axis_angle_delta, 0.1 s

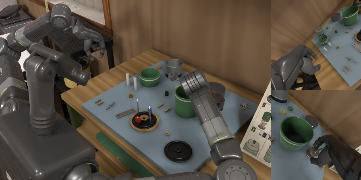R 588 -167 68, -1 -1 -100, 100 1 -1, 43, tips 15 18 124, 24 76 125, 6 76 125, -10 40 66, -22 39 60. L 448 292 195, 0 0 -100, -98 21 0, 11, tips 15 -28 124, 15 -65 125, 6 -44 74, -10 -40 66, -22 -39 59. Base. Camera -84 -587 745, 52 62 -59, 74 -67 -6

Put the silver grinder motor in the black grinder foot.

right position: 0.0 0.0 0.0; rotation: 0.13 -0.97 0.19 0.1; gripper: 3.5; thumb: 0.0 0.4 0.0; index: 0.0 -0.5 0.0; middle: 0.0 -0.5 0.0; ring: 0.0 0.1 0.0; little: 0.1 -0.1 0.0
left position: 0.0 0.0 0.0; gripper: 1.1; thumb: 0.0 0.1 0.0; index: 0.0 0.0 0.0; middle: 0.0 0.0 0.0; ring: 0.0 0.0 0.0; little: 0.0 0.0 0.0
base: 0.0 0.0 0.0
